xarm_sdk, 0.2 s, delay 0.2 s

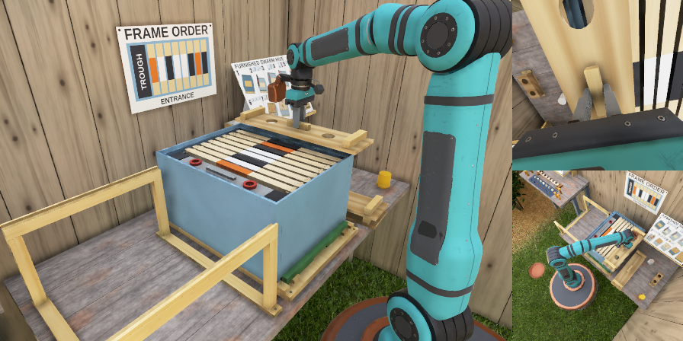R 580 -356 363, 1 -1 -100, 13 99 0, 22. Base. Camera 95 644 716, 50 -75 -44, -83 -55 -1
arm.set_servo_cartesian([580.1, -356.2, 363.3, -179.7, 0.6, 172.6])
arm.set_gripper_position(168)
base.move(0.0, 0.0, 0.0)

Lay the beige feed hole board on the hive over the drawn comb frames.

arm.set_servo_cartesian([635.2, -238.3, 362.8, -180.0, 1.3, 172.4])
arm.set_gripper_position(91)
